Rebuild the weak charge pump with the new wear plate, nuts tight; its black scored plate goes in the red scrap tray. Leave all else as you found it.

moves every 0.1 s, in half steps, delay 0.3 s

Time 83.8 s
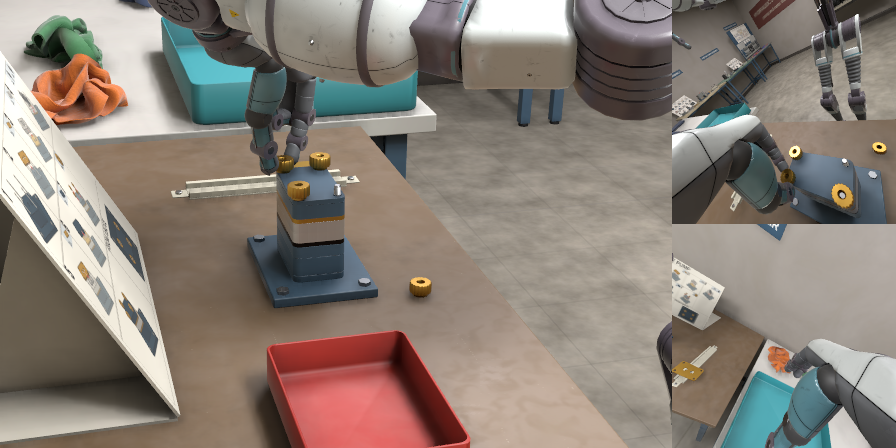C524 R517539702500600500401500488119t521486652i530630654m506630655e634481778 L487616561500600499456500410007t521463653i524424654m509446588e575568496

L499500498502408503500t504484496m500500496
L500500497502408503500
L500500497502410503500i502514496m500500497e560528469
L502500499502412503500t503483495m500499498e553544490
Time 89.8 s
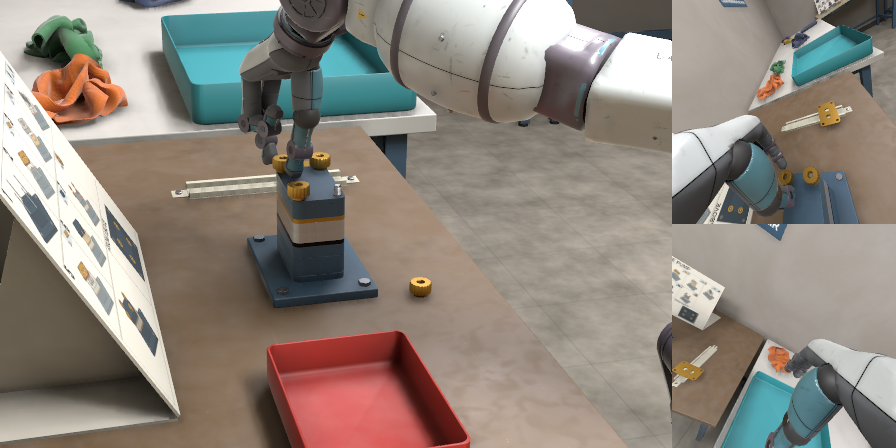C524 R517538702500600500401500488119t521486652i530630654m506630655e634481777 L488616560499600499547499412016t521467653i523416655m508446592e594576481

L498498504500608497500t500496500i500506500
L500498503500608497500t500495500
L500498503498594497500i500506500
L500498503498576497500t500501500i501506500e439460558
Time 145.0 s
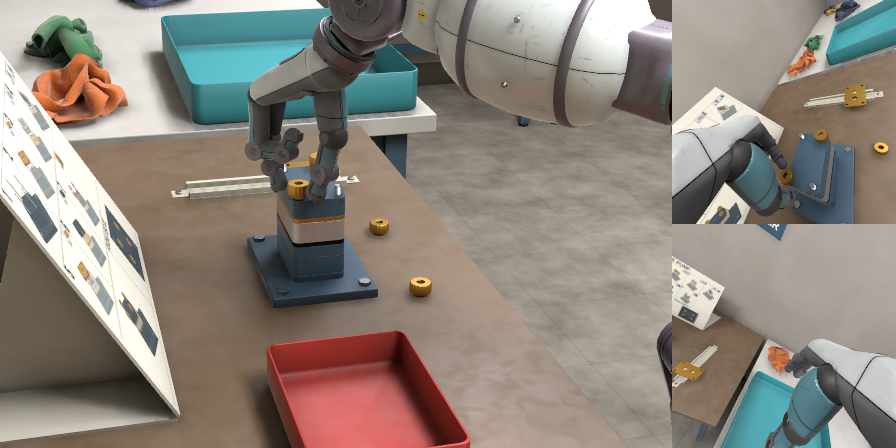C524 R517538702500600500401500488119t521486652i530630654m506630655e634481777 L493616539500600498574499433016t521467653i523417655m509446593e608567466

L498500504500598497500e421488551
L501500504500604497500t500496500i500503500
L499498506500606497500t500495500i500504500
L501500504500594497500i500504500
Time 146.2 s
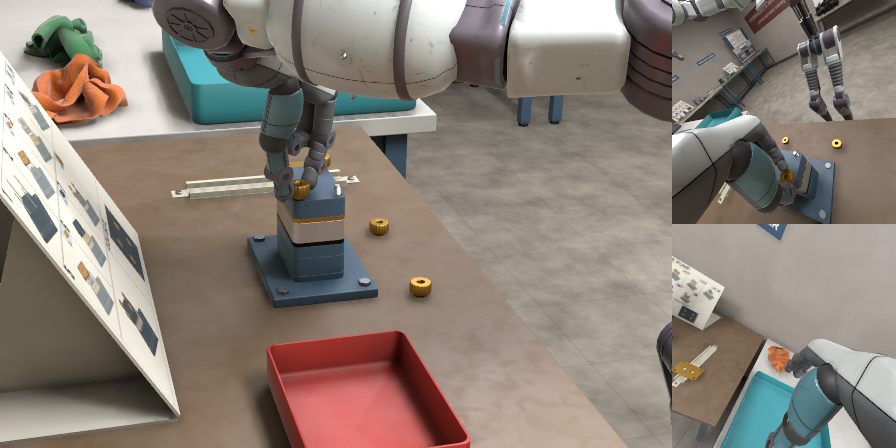C524 R517539702500600500401500488119t521486652i530630654m506630655e634481777 L493616540500600501446500416008t521463653i524423654m509445591e580562486

L500498497501404502500m500500496e584514435
L500498497502406503500m500500496
L500498497502408503500
L500498497502408503500m500500496
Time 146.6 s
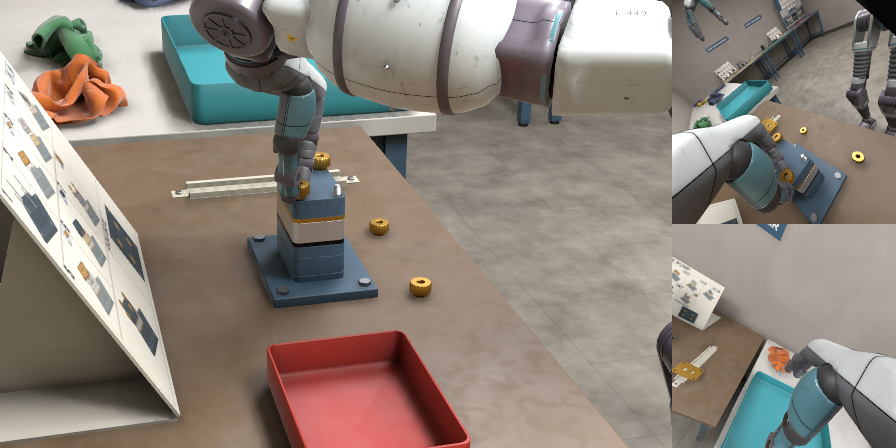C524 R517539702500600499401500488119t521486652i530630654m506630655e634481778 L493616540501600499497499400007t519462653i524423654m509445586e593565475

L502498499502410503500e567536479
L502498499501410504500e561572506
L503498498501412504500m500499498e548570516
L502498499500412503500
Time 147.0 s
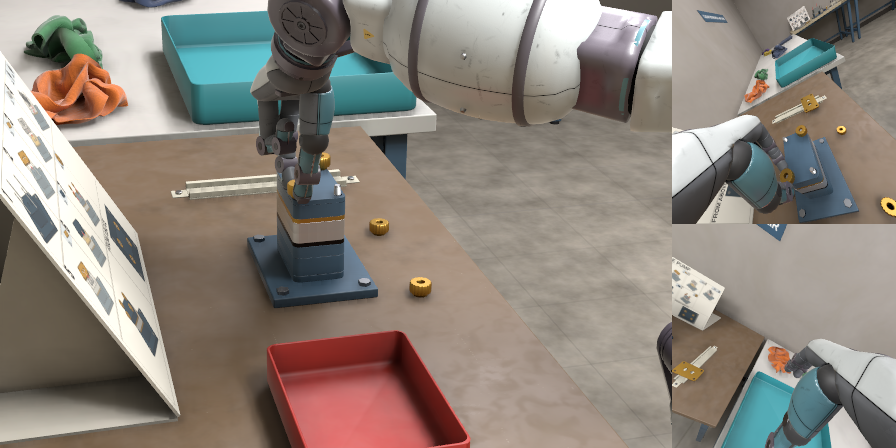C524 R517538702500600499401500488119t521486652i530630654m506630655e634481778 L492616539501600499552498415007t520462653i524423654m509445582e603566468

L502498499500408503500
L502498499498406501500
L503498500497404502500
L501498502497404502500
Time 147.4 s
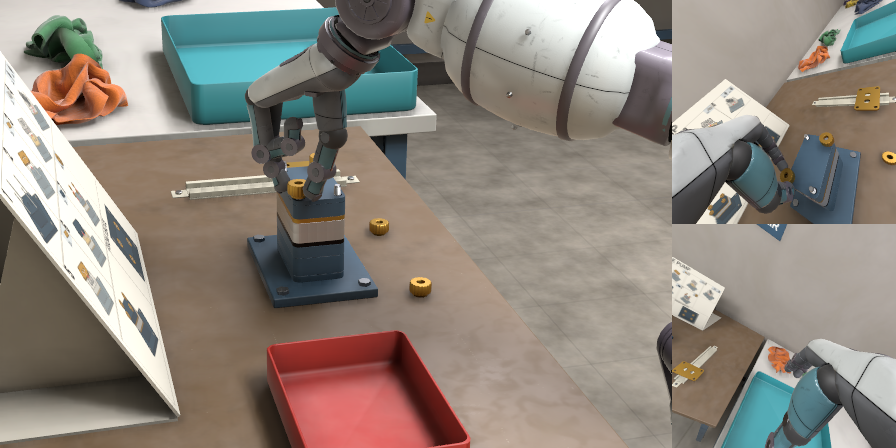C524 R517538702500600500401500488119t521486652i530630654m506630655e634481778 L493616539501600500592499461008t521462653i524423654m509444579e613578469

L501498502497404502500
L501498502497410500500t502490498i501509498
L501498502496424498500t500497500i500502500
L500498500496444498500t501500500i500499500e459516552
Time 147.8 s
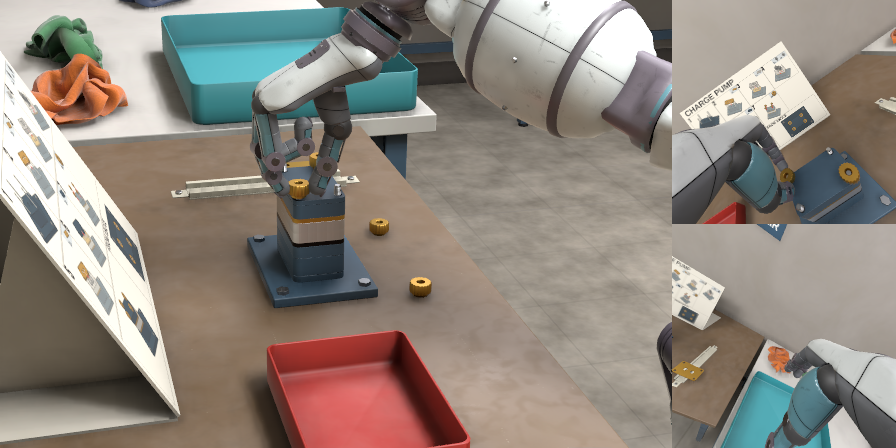C524 R517538702500600500401500488119t521486652i530630654m506630655e634481777 L494616539500600502594500535008t521462653i524423654m509444579e608590482

L500500500497470500500t501500500
L500500500497490500500t501500499i500499499
Lt501500500i500499500
Lt501501499i499497500
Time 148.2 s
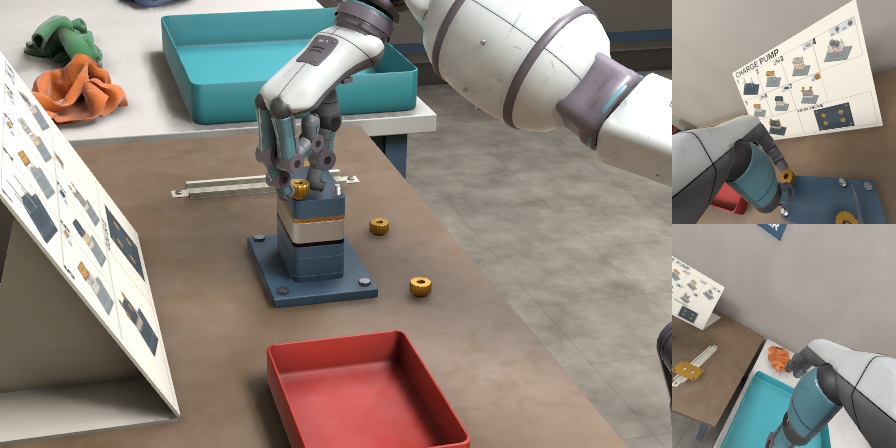C524 R517539702500600500401500488119t521486652i530630654m506630655e634481777 L494616539500600501567499574010t520464653i523422654m509444579e601595493

L498500501i499498500e496492495
Lt501501500i500499500e490472477
Li500501500e485452461
Lt500501500i500500501m500501504e484442454
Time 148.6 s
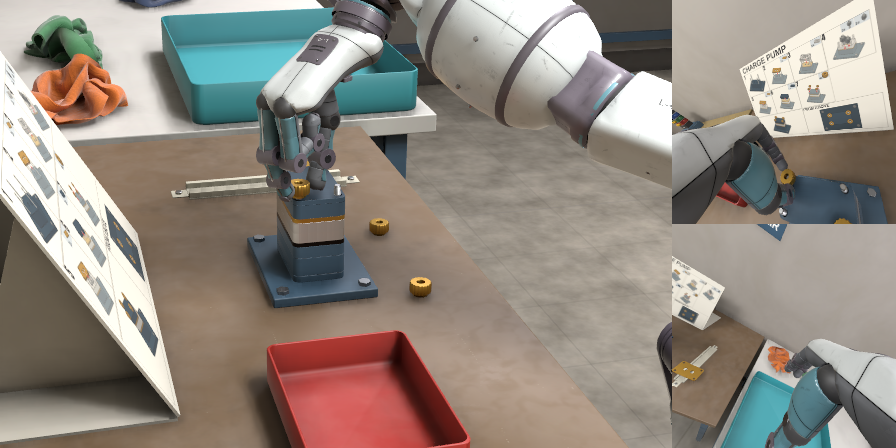C524 R517538702500600500401500488119t521486652i530630654m506630655e634481777 L494616539500600500566500575013t520465653i523420654m509444579e601594493

Lt500501500i500499500m500501506e484440457
Li500498500m500501508e482440461
L500498500m500500506e482438463
Lm500500506e481438466
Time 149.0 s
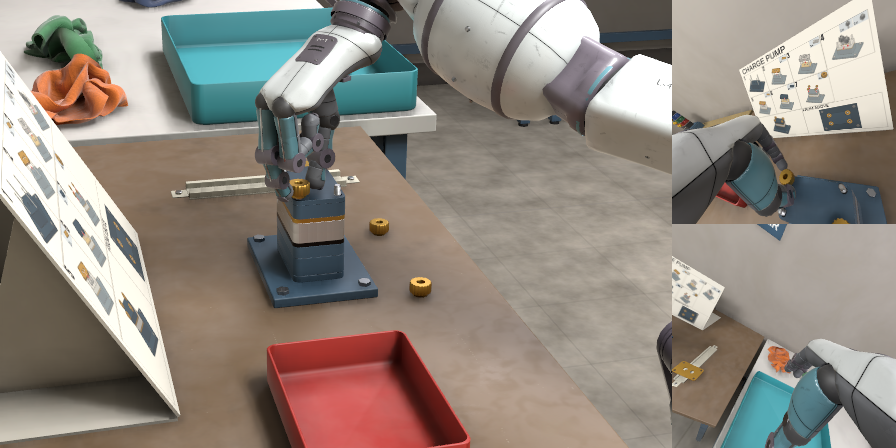C524 R517538702500600500401500488119t521486652i530630654m506630655e634481777 L494616539500600499566500575013t521466653i523419655m509445581e597583485

Li500499500m500501504e481436469
L500500500m500500503e482438473
Lm500500503e482436476
Le484440479
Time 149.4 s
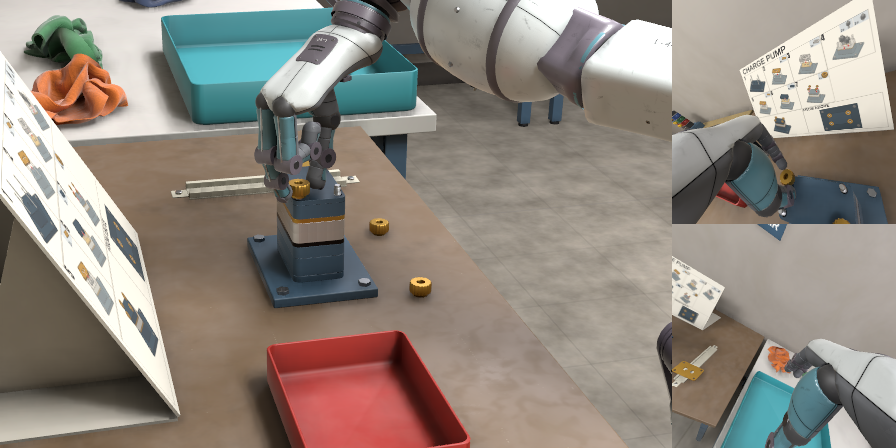C524 R517538702500600500401500488119t521486652i530630654m506630655e634481777 L494616539500600499566500575014t521467653i523418654m509446589e594571478

hold
hold
hold
hold
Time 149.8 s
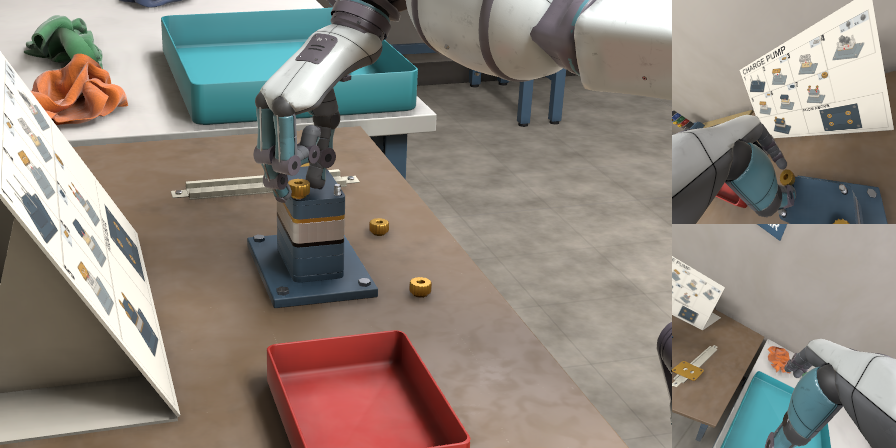C524 R517538702500600500401500488119t521486652i530630654m506630655e634481777 L494616539500600500566500575015t521467653i523417654m509446593e590560474

L499500498500524500500
L499500498500552500500e532474460
L498498497500578500500
L499498498501594502500e559458439
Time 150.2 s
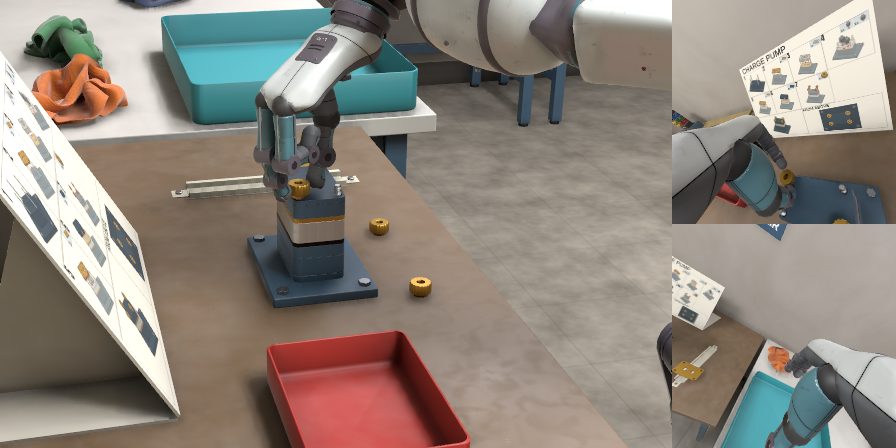C524 R517538702500600500401500488119t521486652i530630654m506630655e634481777 L494616539500600500567500574015t521467653i523417654m509446593e591560474

L499498498503600500500
L497498500503598500500
L496498501504588502500e535462467
L496498501504578502500
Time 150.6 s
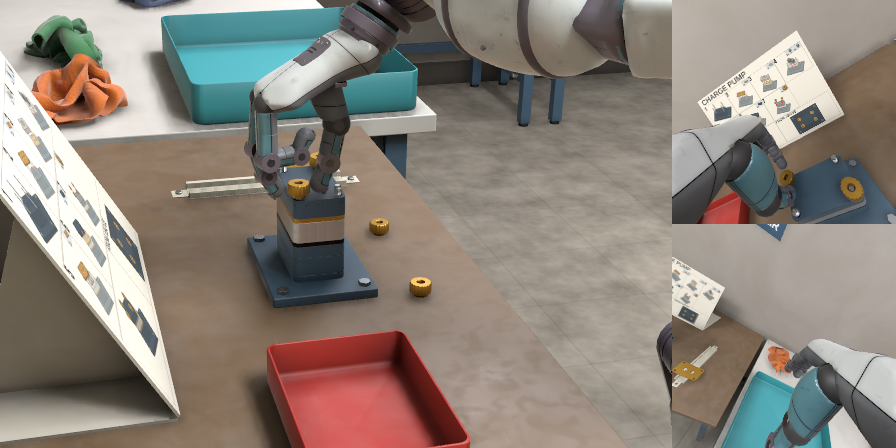C524 R517538702500600500401500488119t521486652i530630654m506630655e634481778 L493616539501600498596500526015t521467653i523417654m509446593e599554465

L498498501503572500500e506458485
L498500501503570500500
L497498500503566500500
L498500501504566499500
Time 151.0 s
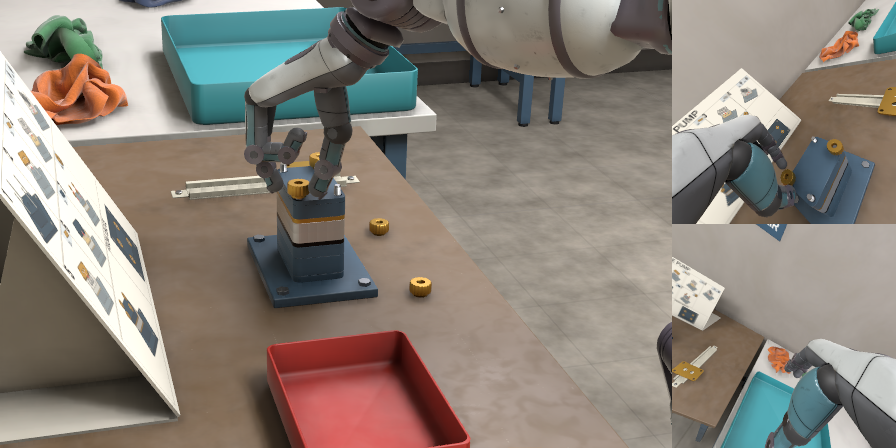C524 R517538702500600500401500488119t521486652i530630654m506630655e634481778 L493616539500600498594499467015t521467653i523417654m509446593e605546458

L498500501503568498500
L498500501502568499500
L498498504502570499500e465530530
L498500504500578497500e454548546
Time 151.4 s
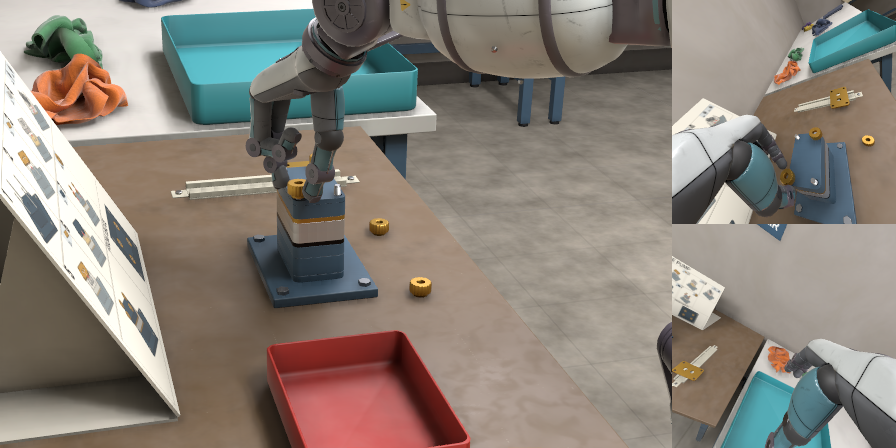C524 R517538702500600500401500488119t521486652i530630654m506630655e634481777 L493616539500600499564500423015t521467653i523417654m509446593e602543459

L501502504500592497500t500501500i499498500
L501500504499602498500t501497501i500502501
L499500506499606498500
L501500507498596497500t500496500i500505500
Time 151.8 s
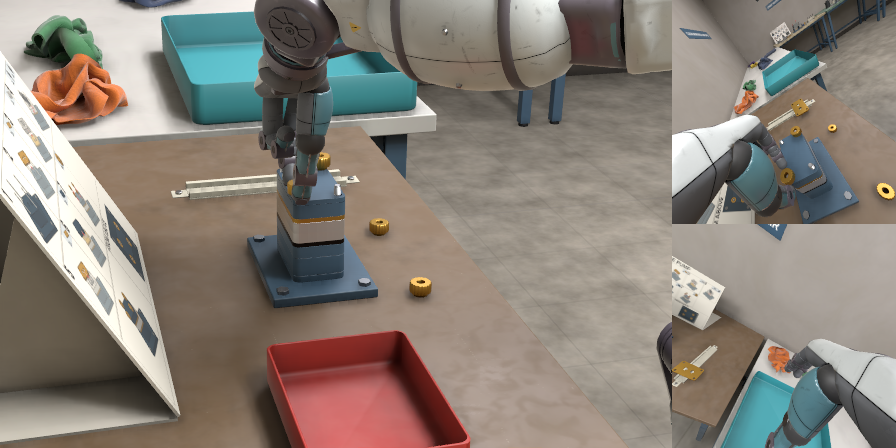C524 R517538702500600500401500488119t521486652i530630654m506630655e634481777 L493616539499600500514500401015t521467653i523416654m509446593e594550467

L499500506498578497500t500495500i500506500e431486564
L500498503498552497500t500495500i501506500
L501498502t500500499i500503500
L503500500499496498500t500494498i501507498m500500499
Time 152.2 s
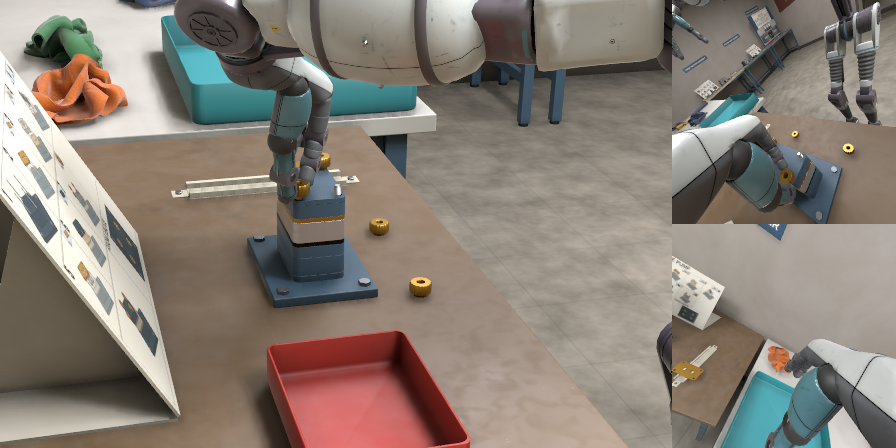C524 R517539702500600500401500488119t521486652i530630654m506630655e634481777 L493616540499600501450500413010t521463653i523421655m509446593e579550481

L500500500499472498500t501487496i502513496m500500496
L499500498499446498500t502482495i503516494
L500500497500422500500m500500496e561504442
L500498497501410502500t503482495i502515495m500500496
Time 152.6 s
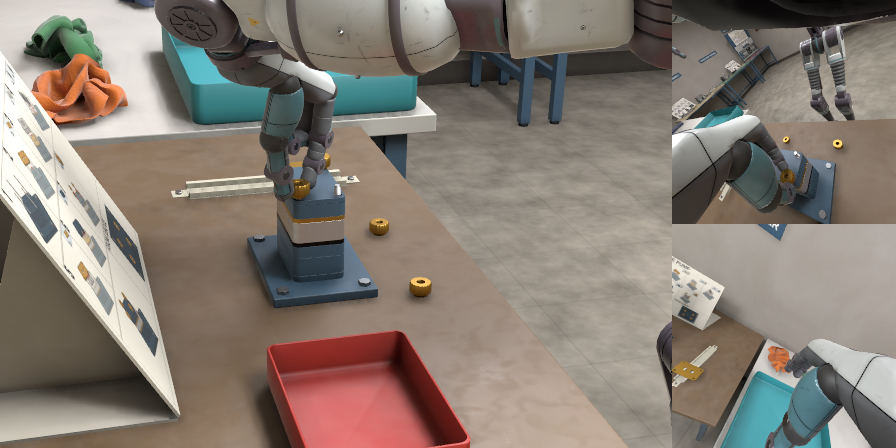C524 R517539702500600500401500488119t521486652i530630654m506630655e634481777 L493616540500600500448500414008t521463653i523423655m509446591e578550482

L501498494502406503500m500500496
L500498497502408503500t505483496m500500496e577494436
L500498497502412503500
L500498497502416503500m500500496
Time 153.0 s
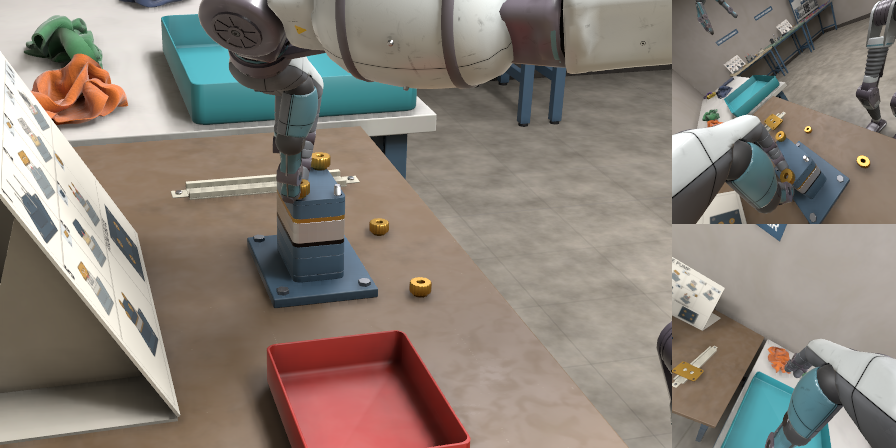C524 R517538702500600499401500488119t521486652i530630654m506630655e634481778 L492616540501600499497499400007t519462653i524424654m509446587e587550473

L502498499502422503500
L503498500502426503500m500500497e542502475
L501498502500428503500m500499497e537534489
L501498502500428503500e535564503
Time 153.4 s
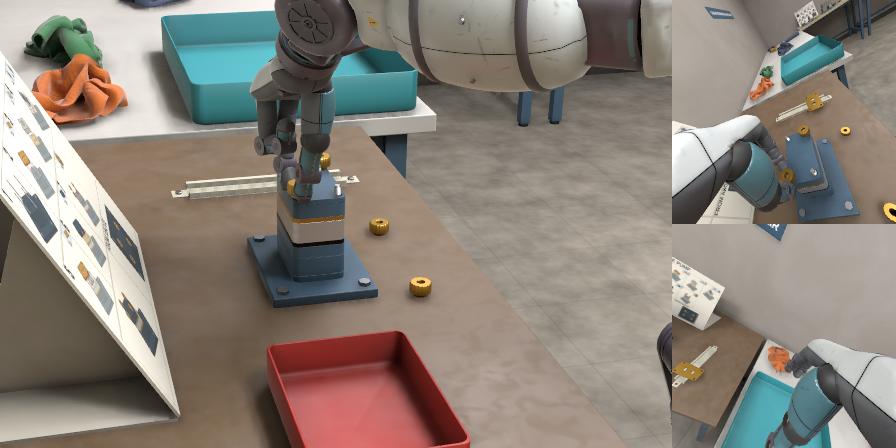C524 R517538702500600500401500488119t521486652i530630654m506630655e634481778 L492616539501600499561499421006t520461653i524423655m509446581e602548461

L500498500500426503500e528576514
L502498499500420503500
L502498499498414501500
L501498502498410501500
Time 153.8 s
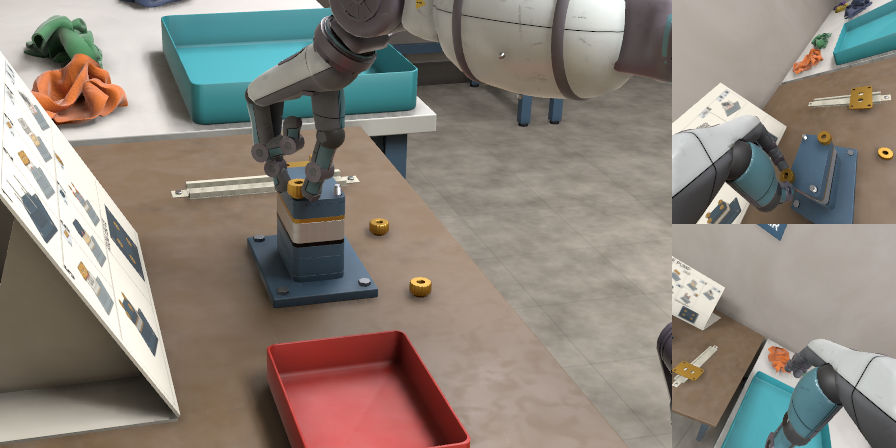C524 R517538702500600500401500488119t521486652i530630654m506630655e634481777 L493616539501600500589499455007t520462653i524423655m509445579e607554460

L501498502497408502500
L500498503497406502500
L500498503496406501500t504486496i502512496
L500498503497418500500t502495499i501504499e445536566
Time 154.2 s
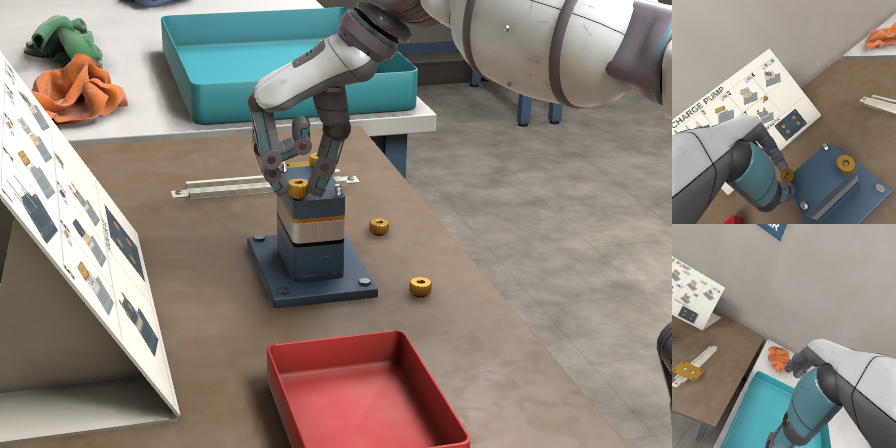C524 R517538702500600500401500488119t521486652i530630654m506630655e634481777 L494616539501600501598499522007t520462653i524423655m509445579e606567467

L500498503497436500500t501500500i500499500
L498498501497464500500t501500500
Lt501500500i500499500
Li500499500
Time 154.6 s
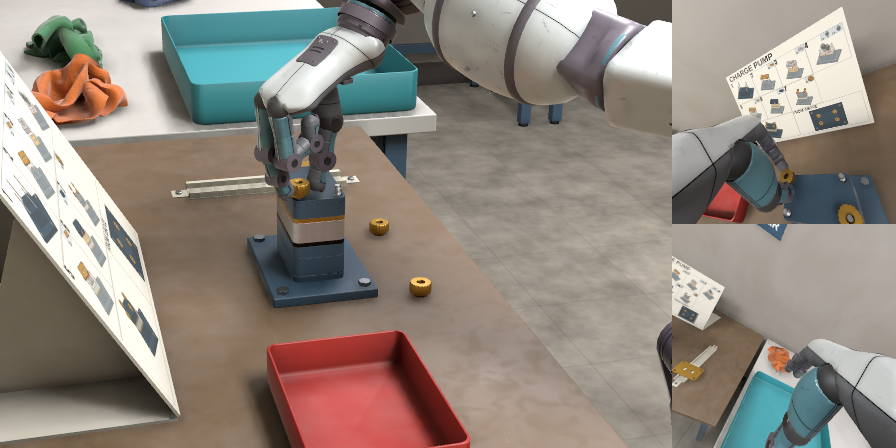C524 R517538702500600500401500488119t521486652i530630654m506630655e634481777 L494615539500600502570499571009t519464654i524423655m509445579e597575478

L500500500497498500500t501501500i499497500
Lt502504499i499495500m500501504
Lt502504499i499496500m500500507
Lt502502500m500500507
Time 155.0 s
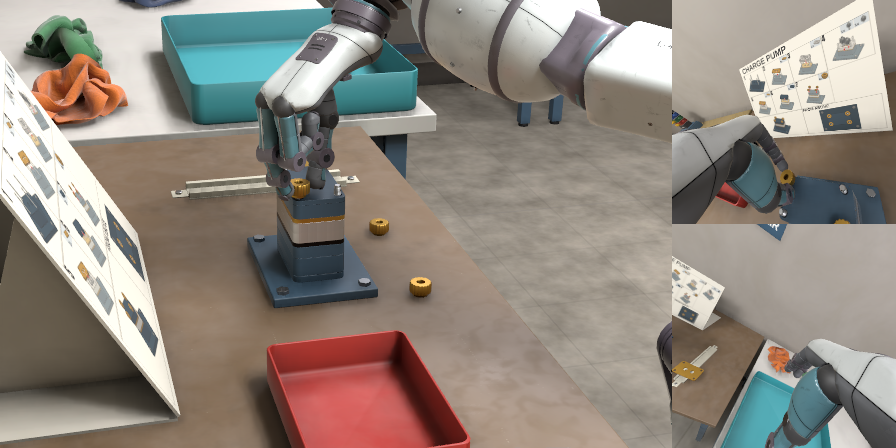C524 R517538702500600500401500488119t521486652i530630654m506630655e634481777 L494615539500600500566500575012t519465654i523421655m509445579e596576480

L500500500500504500500t501500500m499499506
L499500498500522500500t500499500m499499504
L499500498500548500500m500500503
L499500498500574500500m500500503e546462439
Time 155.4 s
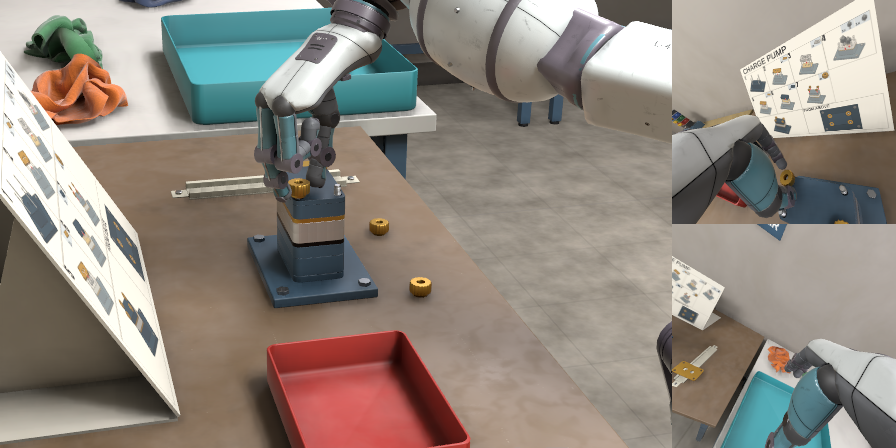C524 R517539702500600500401500488119t521486652i530630654m506630655e634481777 L494615539500600500566500575017t521468653i523417655m509445586e595576481

L499500498500594500500
L498498497503602500500m500500502
L497498500503602500500m500500502
L497496500503594500500e531452455
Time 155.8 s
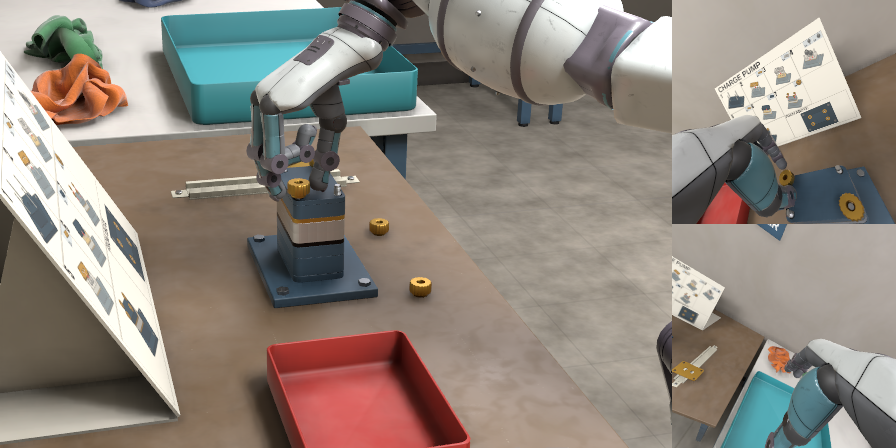C524 R517539702500600500401500488119t521486652i530630654m506630655e634481778 L493616539501600499589500545016t521467653i523417655m509445590e600572474

L498498501506586501500m500501502
L498498501506580501500e503454478
L497498500504576499500
L496496501503574500500
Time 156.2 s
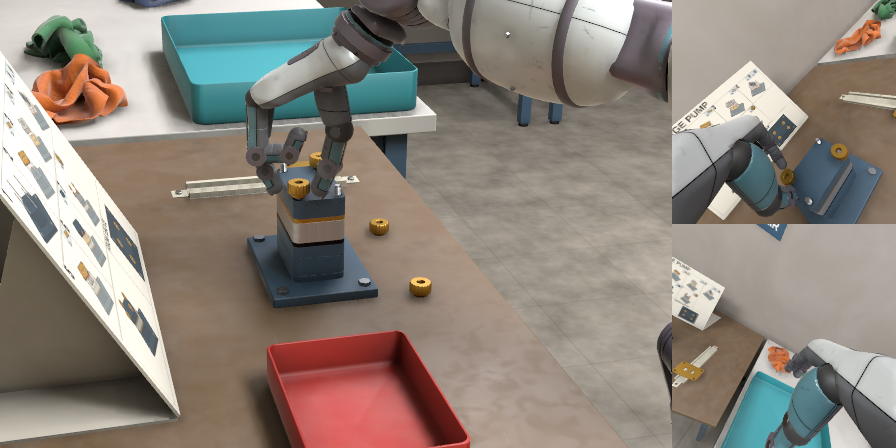C524 R517538702500600500401500488119t521486652i530630654m506630655e634481778 L493616539500600497597499477016t521467653i523417655m509445592e608563463

L500500503504574499500
L500500503503576498500
L497498502502578499500
L498498504502584499500
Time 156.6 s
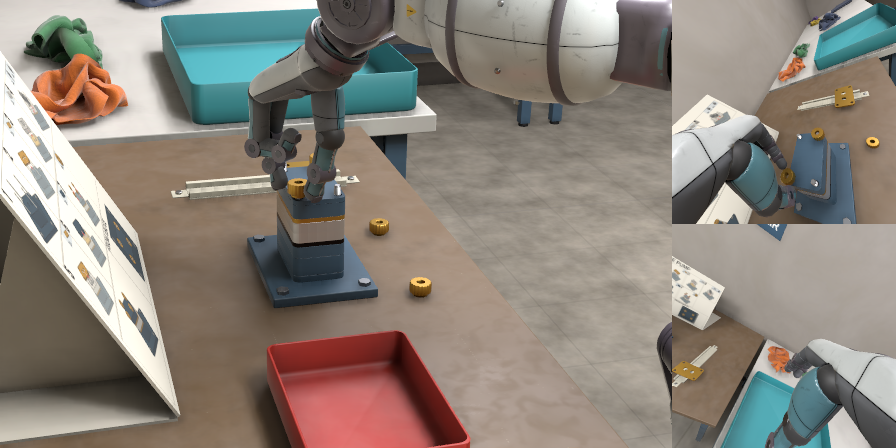C524 R517539702500600500401500488119t521486652i530630654m506630655e634481777 L493616539499600499567500426016t521467653i523417655m509446593e606556461

L499500506500592497500e426500552
L499500506500598497500t500497500i500503500
L499498506500602497500t500496500i501505500
L501498504500596497500t500496500
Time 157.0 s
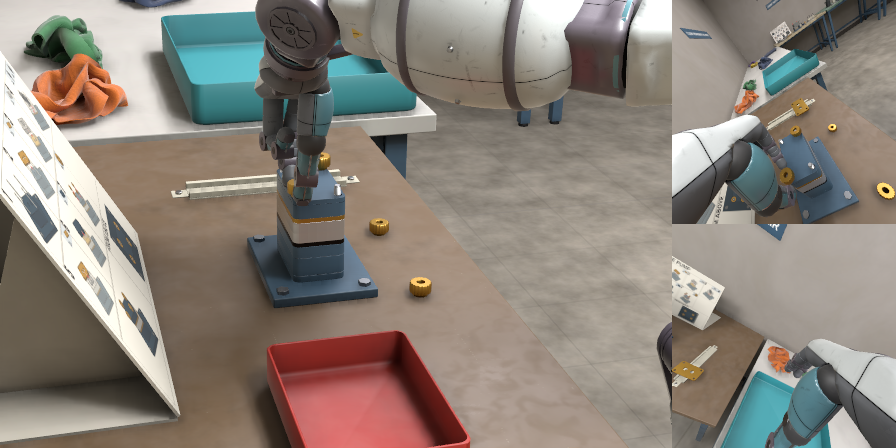C524 R517538702500600500401500488119t521486652i530630654m506630655e634481777 L493616539499600500514500401016t521467653i523417655m509446593e595557469

L501498504498582497500t500496500i501505500e428480564
L500498503496556498500t500501500i500502500
Lt500496499i500505499m500500498
L501500502499498498500t501489497i502511496m500501496
